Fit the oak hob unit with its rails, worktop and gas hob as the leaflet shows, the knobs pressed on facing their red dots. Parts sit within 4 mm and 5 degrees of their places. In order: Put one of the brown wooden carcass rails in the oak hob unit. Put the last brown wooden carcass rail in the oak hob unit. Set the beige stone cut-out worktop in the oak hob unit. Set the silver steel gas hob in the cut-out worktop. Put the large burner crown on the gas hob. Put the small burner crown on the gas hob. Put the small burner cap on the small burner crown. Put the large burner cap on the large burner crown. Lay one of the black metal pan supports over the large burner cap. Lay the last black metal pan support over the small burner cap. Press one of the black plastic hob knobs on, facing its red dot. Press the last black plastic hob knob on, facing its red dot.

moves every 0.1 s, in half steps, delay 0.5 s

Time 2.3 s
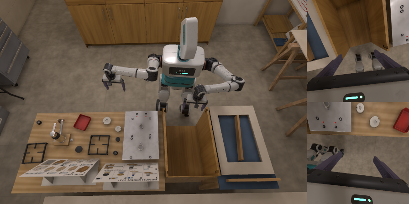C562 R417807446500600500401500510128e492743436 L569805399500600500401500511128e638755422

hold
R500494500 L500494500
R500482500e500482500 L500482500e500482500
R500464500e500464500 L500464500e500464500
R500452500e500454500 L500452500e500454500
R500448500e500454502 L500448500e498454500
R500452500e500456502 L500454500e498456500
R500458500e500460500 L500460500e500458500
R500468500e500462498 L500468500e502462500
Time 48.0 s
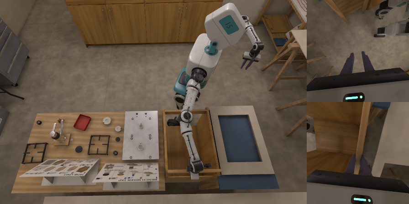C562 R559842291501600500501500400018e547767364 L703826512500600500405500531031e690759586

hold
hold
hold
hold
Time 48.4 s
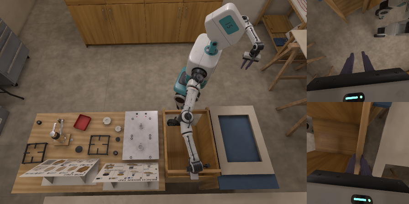C562 R559845291501600500501500400018e547768364 L703826512500600500405500531031e690759586

R500504500
R500512500
R500526500
R500540500
R500544500
R500540500
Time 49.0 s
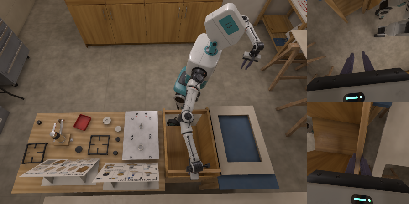C562 R559845291501600500501500400018e547768364 L703826512500600500405500531031e690759586

R500530500
R502518500
R500506500
hold
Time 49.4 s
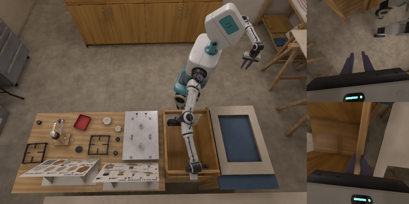C562 R559852291501600500501500400018e549769364 L703826512500600500405500531031e690759586

hold
R502504500500500500513 L520504498498490500540
R502500500 L547506496496478498540
R500484500 L575510495492464497540
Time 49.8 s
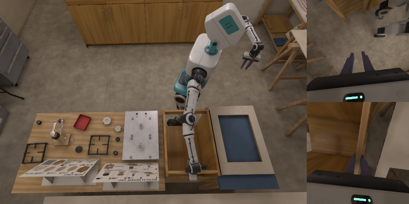C562 R559858291500600500501500400018e552772363 L704826512500600500405500531031e690759586

R500462500 L597514493490454497540
R500434500 L609518494490448497532
R506418505500500498540 L613518492488446495500e512504477
R532432519500504498540 L615516493489444493500
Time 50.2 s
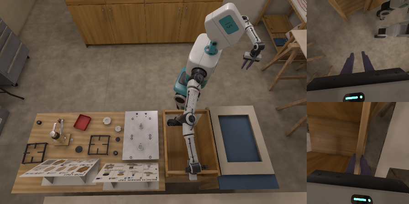C562 R559858291500600500501500400026e552772363 L708826512500600498403501523031e690759586

R567456538500506498521 L615514493489444493500
R592480551500508498500 L617516493488444495500
R601494558500512496500 L617518493488444495500
R607500560501512494500 L613516492489446493500
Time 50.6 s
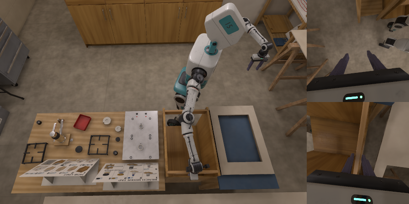C562 R559845291501600500501500400052e547768364 L731830510504600492401502486073e692761582

R607500560503512494500 L607514494491450493500e520510438
R607500560503510494500 L585512496492460495500e516504441
R609500562501510494500 L561508496494472495500
R606500564500510496500 L532504497496484496500
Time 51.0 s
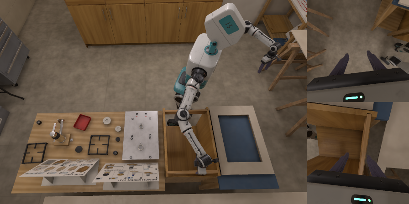C562 R577839301502600499494499400073e540765367 L756834509511598487416502446073e697764572

R602500566502510496500
R600500568502510496500
R600498568500510496500
R600498570500510496500e545506486
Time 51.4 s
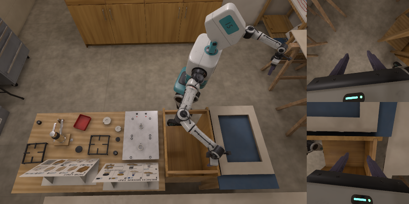C562 R601839314506600498486499401073e542765366 L774836508517597485436500423073e700766559

R598498571501510494500e551504487
R596498573500510496500e555506489
R595500575498510496500
R595498575498508496500
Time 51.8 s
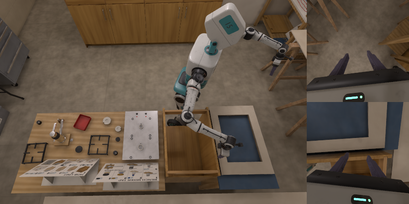C562 R623838328508600498478499402073e551768363 L775837508519597485438500422073e700766559

R593500577500508496500
R591498577500508496500
R591498577500508496500
R591498581500510496500e589506512
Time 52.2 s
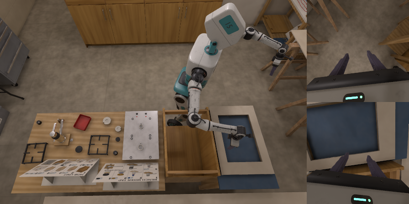C562 R645838344510599496471499404073e564769361 L775837508519597485438500422073e700766559

R589500583498510496500e591504519
R585498584498508496500e590504524
R582498586498508496500e590502530
R580498590498510496500
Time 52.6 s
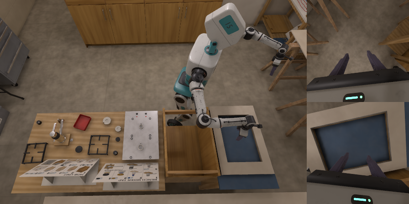C562 R665838361512599495465500406073e581772361 L775836508519597485438500422073e700766559

R576496593498510496500
R571496595499510494500
R569498597499512494500
R565498600498512496500e578498564
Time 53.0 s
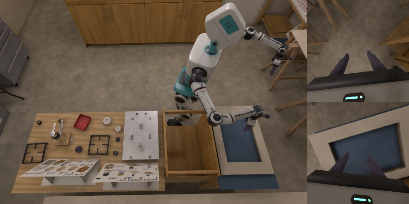C562 R684838379514599493458500409073e602773366 L775837508519597485438500422073e700766559

R561498604498510496500e576492569
R559498604498510496500
R557498604499512494500
R555496604499512494500
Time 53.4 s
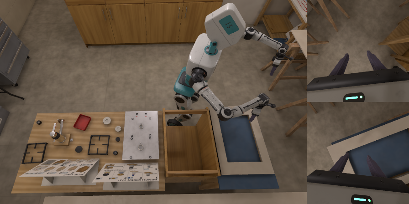C562 R700837400516598490450500413073e620774377 L775836508519597485438500422073e700766559

R551496599498510496500
R543496580498508496500
R531498557498506496500
R516498528
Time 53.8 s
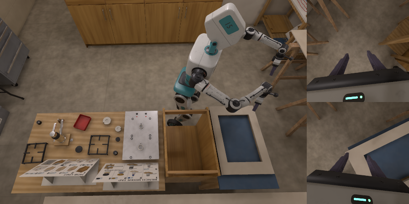C562 R713837423517598487443500418073e636773394 L775837508519597485438500422073e700766559

hold
hold
hold
hold
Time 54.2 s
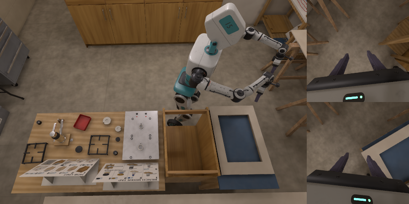C562 R722836441518597485437500422073e645773412 L775837508519597485438500422073e700766559

B500500495
B499500485
B499500474
L500500496 B500500465
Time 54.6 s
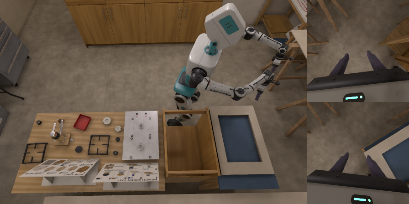C562 R723836442519597485437500422073e646773413 L775836508519597485438500422073e700766559

R500502498 L500500496 B500500455
R500502498 B499500446
R498500498e500492498 B499500439
B499500433
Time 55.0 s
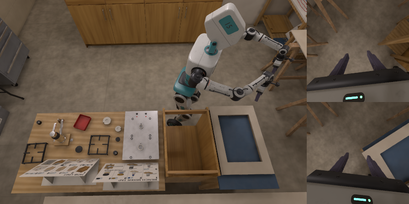C562 R721836438519597484435500424073e644773412 L776837502518597484435500424073e701766557

L500500498 B499500428
R498502498500502500500 B498500424
B498500422
B499500421
